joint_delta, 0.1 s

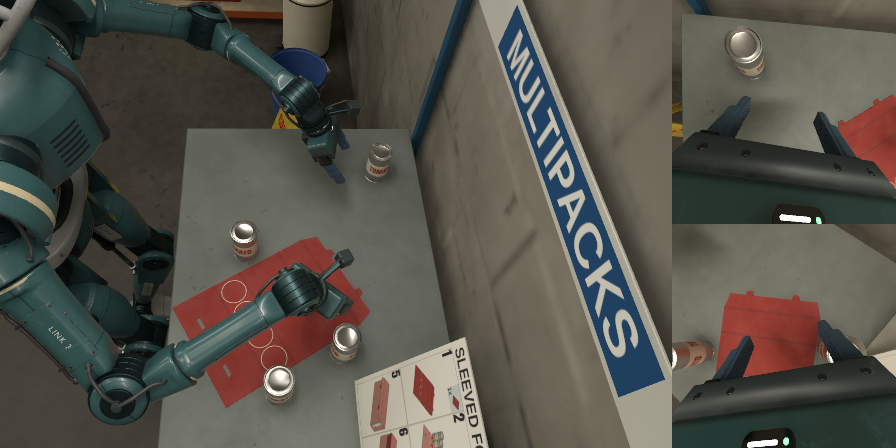R joints 35 37 -28 93 -121 80 -22, 546 -216 951, 34 38 -86, 75 -66 0, 90. L joints 61 25 -68 84 -137 73 43, 602 98 953, 48 -10 -87, -20 -98 0, 89. Torso joints 474. Base. Camera 445 -611 1878, 12 50 -86, 99 -8 9

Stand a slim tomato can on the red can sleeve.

L518490511397519460444500
